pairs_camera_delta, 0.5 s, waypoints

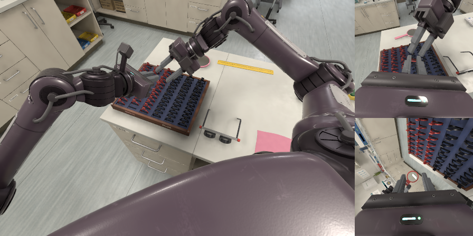R -48 -158 546, -77 47 44, 64 52 56, 43. L -83 -140 511, 46 -35 82, 78 59 -18, 13. Camera 585, 0 -52 -85

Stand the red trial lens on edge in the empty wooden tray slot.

R: position x=+70 y=-41 z=-30 rotation rx=+0.1 ry=+0.0 rz=+0.0 | L: position x=-66 y=+13 z=+24 rotation rx=-8.1 ry=-3.9 rz=-3.7 grip=-6
